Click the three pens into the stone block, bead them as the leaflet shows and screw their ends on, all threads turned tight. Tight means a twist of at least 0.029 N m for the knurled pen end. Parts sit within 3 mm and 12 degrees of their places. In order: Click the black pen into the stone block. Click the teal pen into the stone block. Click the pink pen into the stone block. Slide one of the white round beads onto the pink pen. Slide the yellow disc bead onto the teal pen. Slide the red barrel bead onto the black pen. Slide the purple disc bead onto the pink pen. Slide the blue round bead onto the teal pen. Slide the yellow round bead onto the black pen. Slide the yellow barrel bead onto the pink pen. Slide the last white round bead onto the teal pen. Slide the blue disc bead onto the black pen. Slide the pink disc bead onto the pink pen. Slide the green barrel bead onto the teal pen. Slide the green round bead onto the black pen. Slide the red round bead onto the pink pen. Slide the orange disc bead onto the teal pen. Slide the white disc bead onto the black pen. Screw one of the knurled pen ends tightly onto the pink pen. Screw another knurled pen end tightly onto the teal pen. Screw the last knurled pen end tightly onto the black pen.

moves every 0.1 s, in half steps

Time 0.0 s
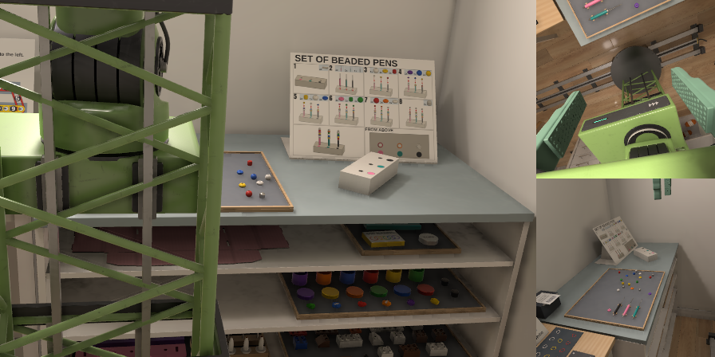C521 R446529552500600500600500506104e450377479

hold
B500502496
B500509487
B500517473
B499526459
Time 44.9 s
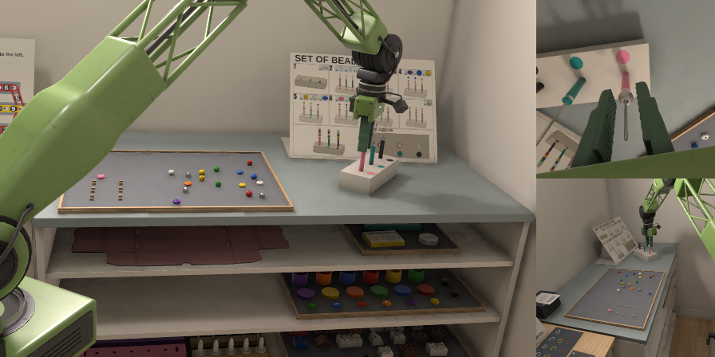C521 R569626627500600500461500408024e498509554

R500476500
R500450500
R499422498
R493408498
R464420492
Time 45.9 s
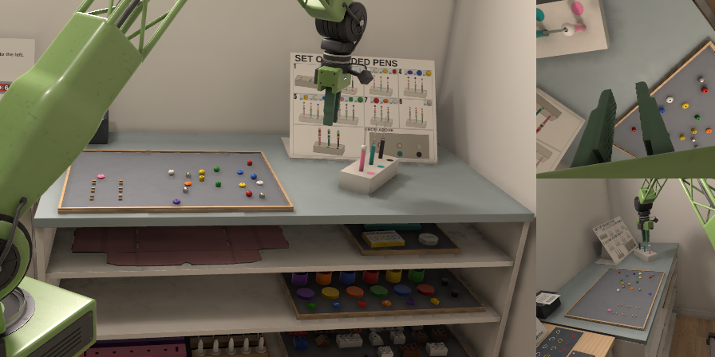C521 R543611621500600500461500408024e480489546

R407554477
R406554480501502502500
R406554480
R408552479500502500500
R408556479
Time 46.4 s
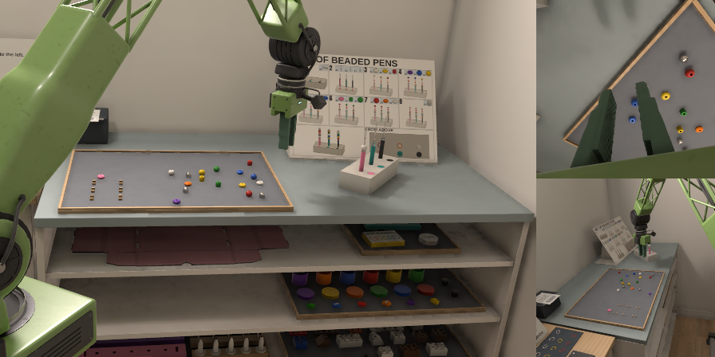C521 R521625616500600500460501409024e470484547

R408554479
R414558479
R421560481
R439552487
R461538491
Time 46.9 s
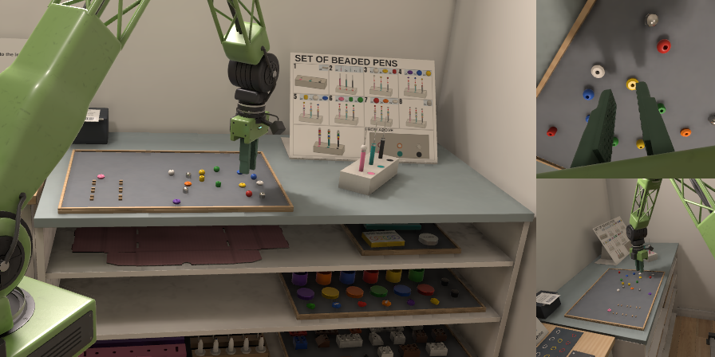C521 R499641611501600500459501409024e462484552

R482520494
R493508498
hold
hold
R500514500
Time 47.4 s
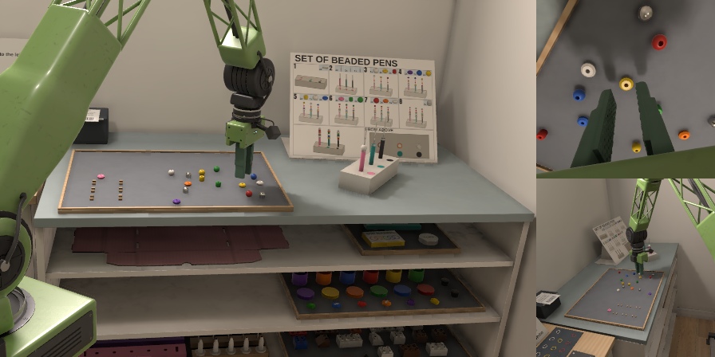C521 R497642611500600500459500409024e462485553

R500526500500502500500
R500532500
R499526498
R500518500
R500510500
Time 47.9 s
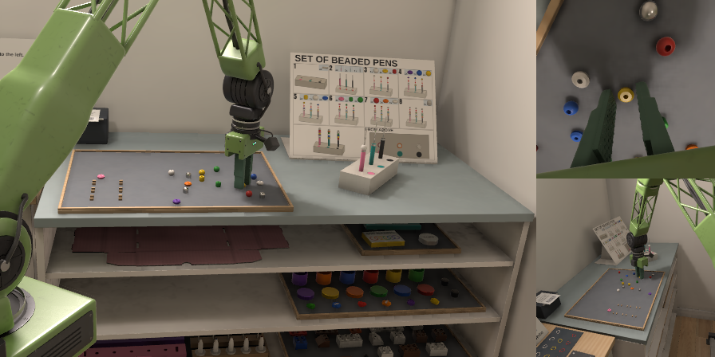C521 R497649611500600500459500409024e464489557

hold
hold
R501500502498500501489
hold
hold
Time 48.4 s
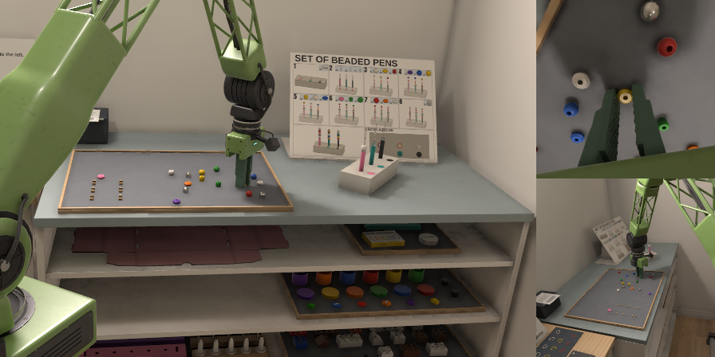C521 R497649611500600500459499409016e464489557

hold
R500498500
R500476500
R503450500
R515424505
R533412514
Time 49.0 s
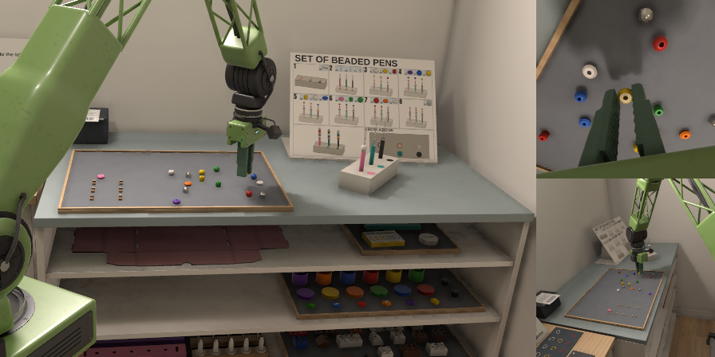C521 R499640611500600500459500409016e462484552

R558418521500498500500
R577432528
R590446534500498500500
R592452537
R594454535500498500500
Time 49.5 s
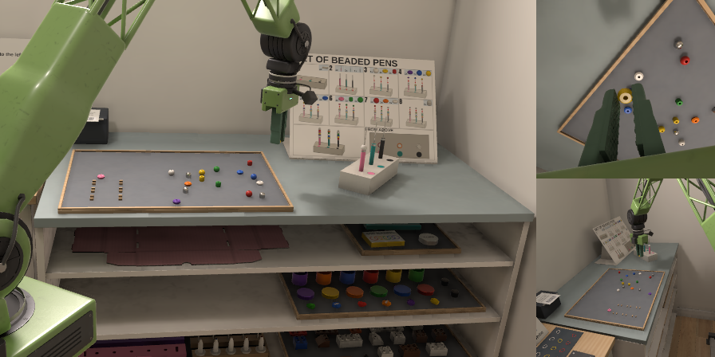C521 R518622619500600500460500408016e467484547

R595454537
R594452535502498499500
R594454535
R595456537
R598464537500498500500
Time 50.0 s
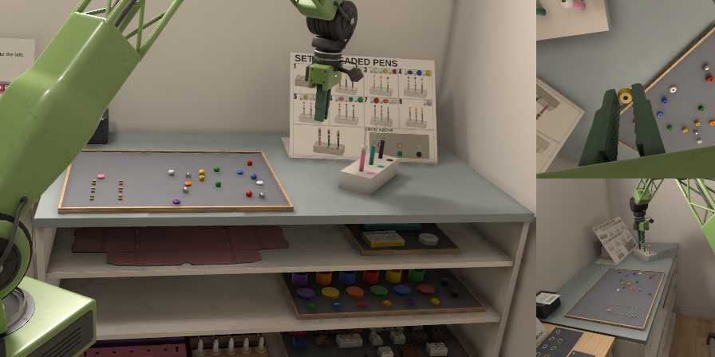C521 R543609628500600500461500408016e479491549

R599478539
R602492539
R602506539
R598514537
R579516530
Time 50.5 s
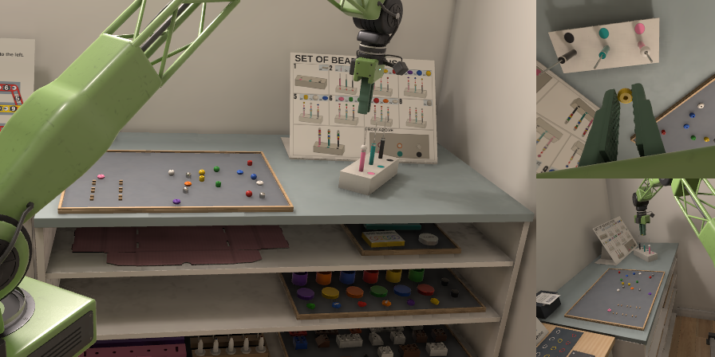C521 R567606637499600500462499407016e495510557

R554512522
R528506511
hold
hold
hold
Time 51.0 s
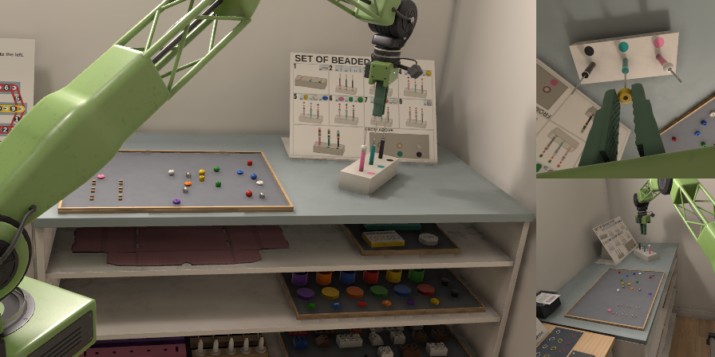C521 R577608641500600500462500407016e500516560

hold
hold
R500510500
R501522502
R501528502
R500528500
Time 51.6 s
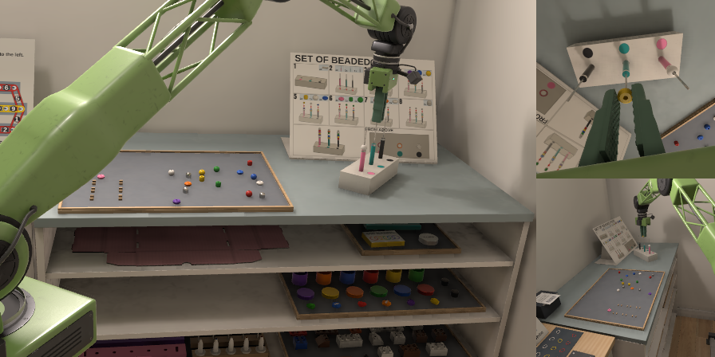C521 R577613641500600500462500407016e501518560

R500542500
R500560500
R500562500
R499548498
R500528500
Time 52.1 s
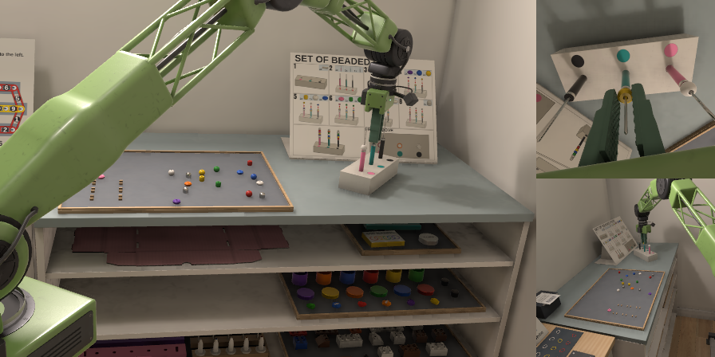C521 R577626641500600500462500407016e503522562

hold
hold
R500500500500500500508
hold
hold
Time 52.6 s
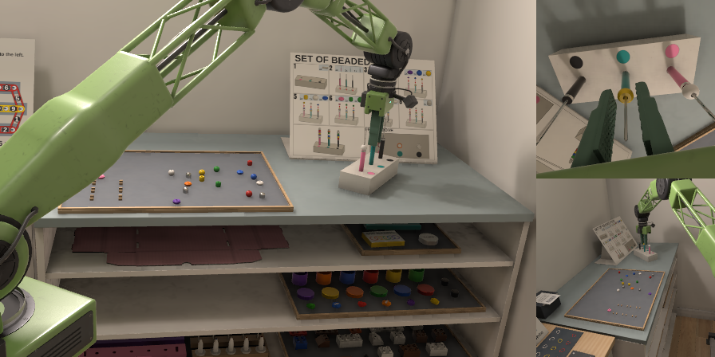C521 R577626641500600500462500407024e503522562

hold
R500496500
R500476500
R500450500
R500418500
R493404501
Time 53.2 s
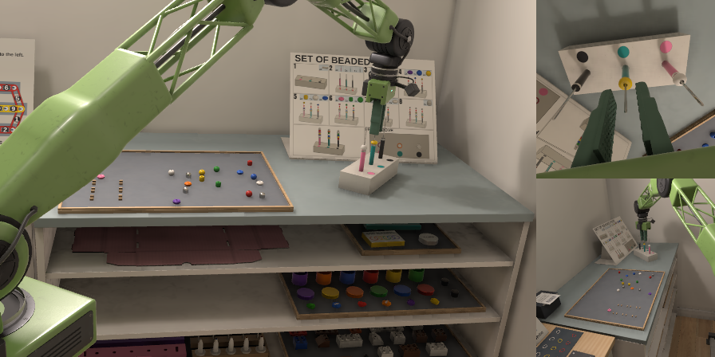C521 R577617641500600500462500407024e501519561

R459420504
R423456508
R403494513
R397524512500498500500
R397544512
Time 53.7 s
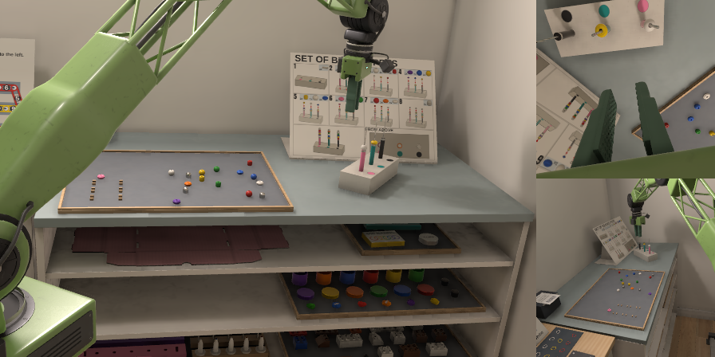C521 R558608643500600500462500407024e488506559

R398548511500496500500
R400552510
R401554511500498500500
R401552511500498500500
R401552511
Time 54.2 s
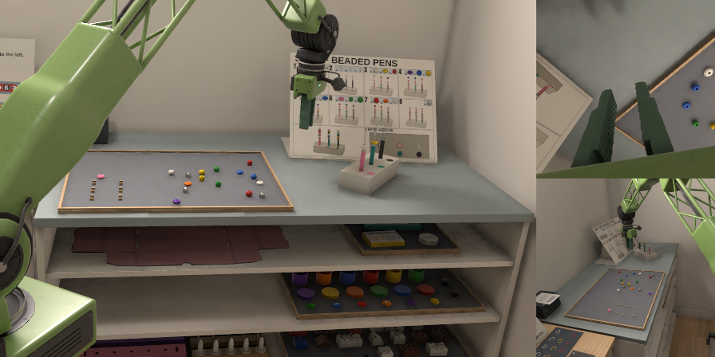C521 R531622646501600500465500406024e475500563

R401554511498498501500
R401554511498496501500
R407558509
R417560508501498502500
R437554507
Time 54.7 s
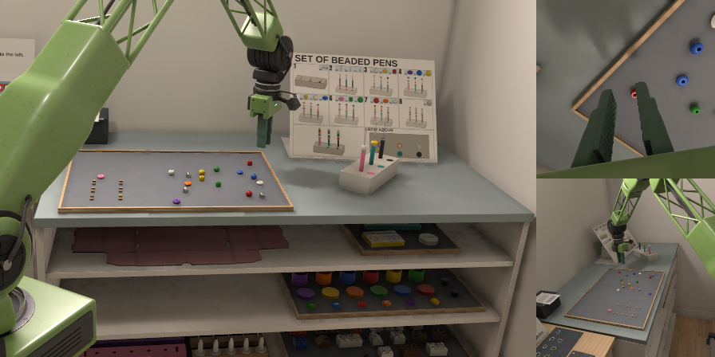C521 R506637649500600500467500406024e464500570

R457540505
R479520503500500500500
R493506501
hold
hold
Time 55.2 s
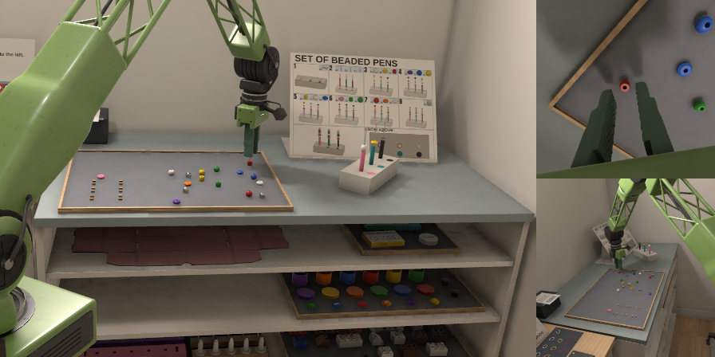C521 R501642649500600500467500406024e462502573

R501514502
R501526502
R501532502
R500526500
R500520500
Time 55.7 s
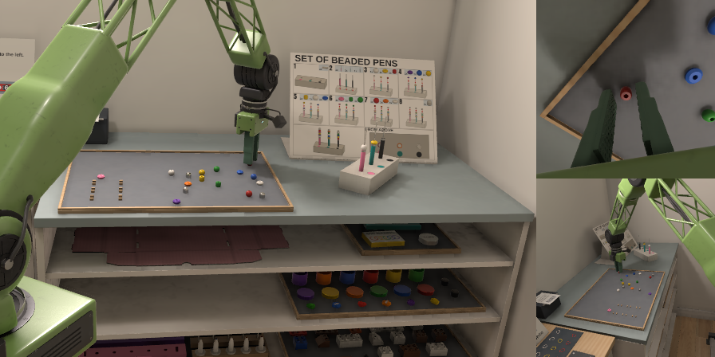C521 R501648650500600500467500406024e463505575

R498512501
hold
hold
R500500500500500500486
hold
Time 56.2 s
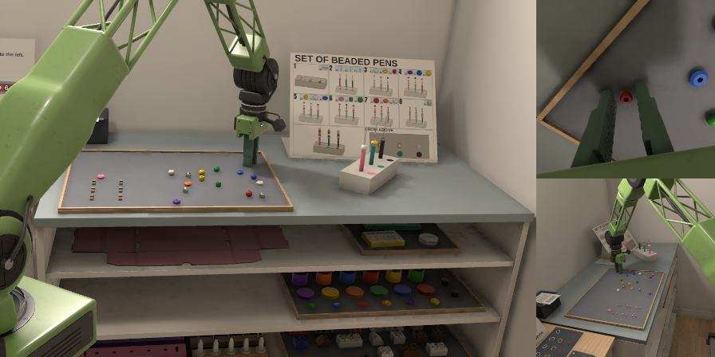C521 R501649650500600500467500406024e463506576

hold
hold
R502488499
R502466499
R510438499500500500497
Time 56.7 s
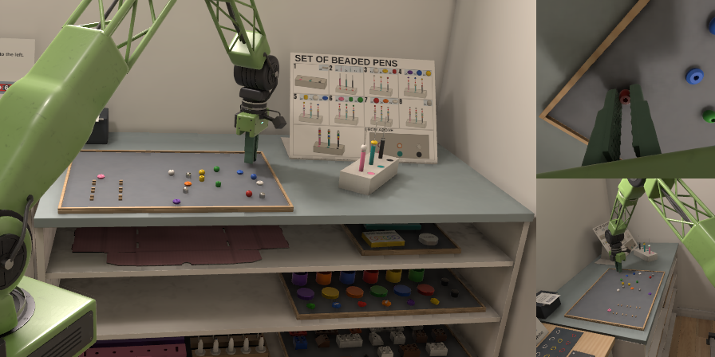C521 R501646650500600500467500406012e463504574

R525418502
R551416504
R573430505500502500500
R590448507
R599456505
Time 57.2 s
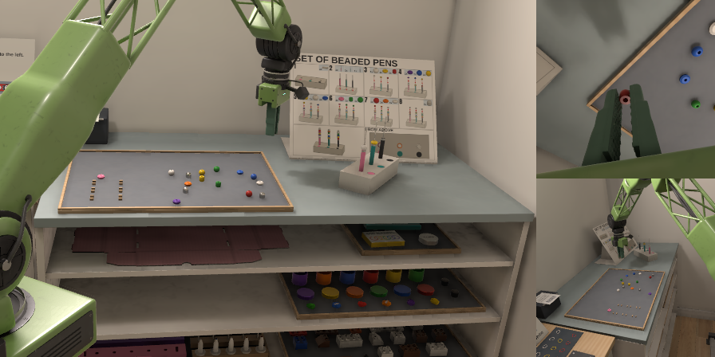C521 R516627651500600500466500406012e467500567

R600460506
R602462508500502500500
R602462508
R603460506
R603460506
